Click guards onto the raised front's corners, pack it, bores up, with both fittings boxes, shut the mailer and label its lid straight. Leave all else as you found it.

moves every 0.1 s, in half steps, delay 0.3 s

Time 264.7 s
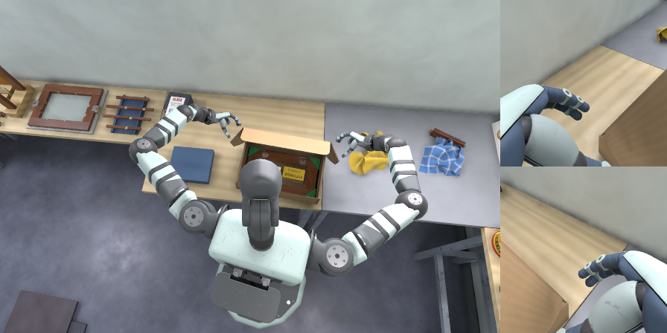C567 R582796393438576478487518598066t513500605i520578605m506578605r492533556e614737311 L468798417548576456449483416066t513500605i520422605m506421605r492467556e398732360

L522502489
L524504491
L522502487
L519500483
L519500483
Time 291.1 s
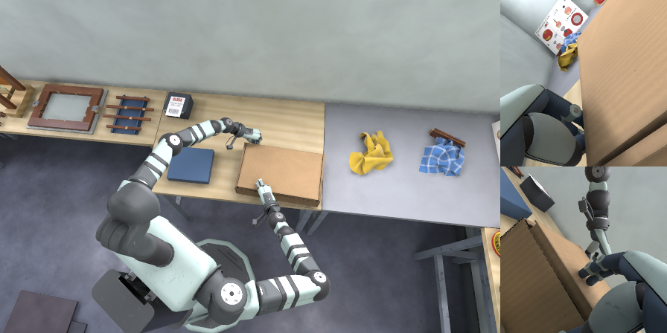C567 R497826357486588545474453584069t512498604i520579605m505580605r491534555e540766256 L494833418526597495403526501000t513459599i522460605m504469600r492465551e413757380

R500510498i499500501
R500512498
R500512500
R500510500i500500499m500499501
Li502497501
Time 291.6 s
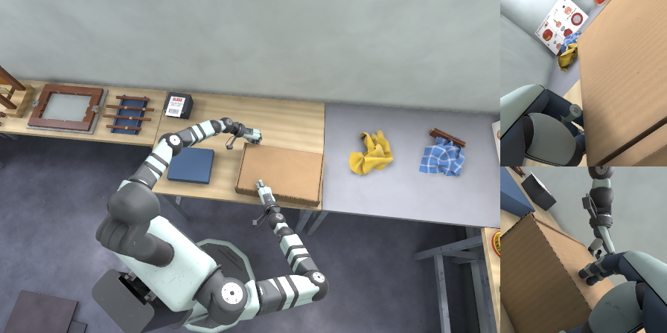C567 R497829357486588545474453584070t512498604i519580606m505581605r491534555e539768256 L494833418526597495403526501000t513459598i522460605m504469599r492465551e413757380

hold
hold
R498502496t501505500i500497500m500496500 L500482504i503496501m498490507
R498496496t501507500i500494500m500494500 L498464512500500500500t494514502i504489502m497484507r500501502
R500492496498500500500t500507500m500494500 L487444519t494523502i503481503m497474507r500501504
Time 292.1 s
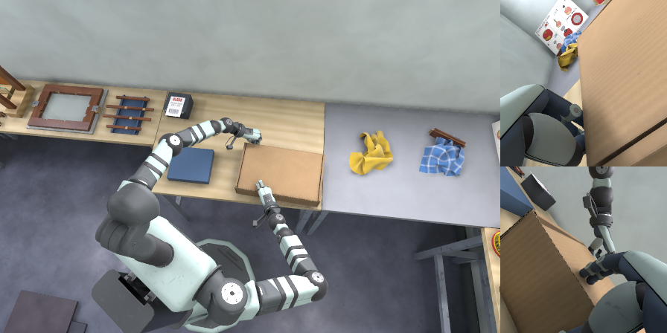C567 R497830357486587546474451584071t512498604i520581605m506582605r491534555e538769256 L494833418526597495403526501000t513459598i522460605m504469599r492465551e413757380

R500488494t500507500i500493500m500494500 L473434515t494525502i500479502m498475505r500501504e461460522
R498484494t500506500i500493500m500494500 L460424514t498517502i499484501m500484501r500500503
R498482496t500506500i500494500m500495500 L452424510502500498500t501508502i499491500m501491500
R498482496t500505500i500494500m500495500 L433442515504492494500t502502501i499497498m501495499
R498484496502500500500t500504500i500494500m500495500 L411468518508482488500t502500501i498497498m502498499
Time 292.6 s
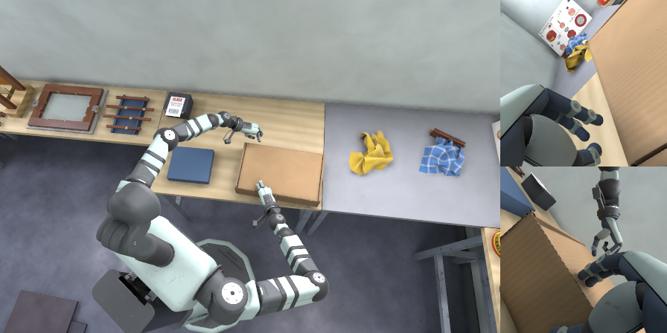C567 R497828356486588545474452584055t513507604i520574605m506576605r491534555e539767255 L491821421526597495403526501025t508481600i524443608m502444607r492466554e405748385

R498482496t500504500i500495500m500495500 L393488522511472482500t502499501i498497498
R498482496t500504500i500495500m500495500 L383500523513464479500i499498499
R500482496i500495500m500495500 L377506523513460477500t502499501i499499499m501500500
R500480494t500503500m500495500 L377506523513458477500
R500476494t500503500i500496500m500495500 L379506523513456479500
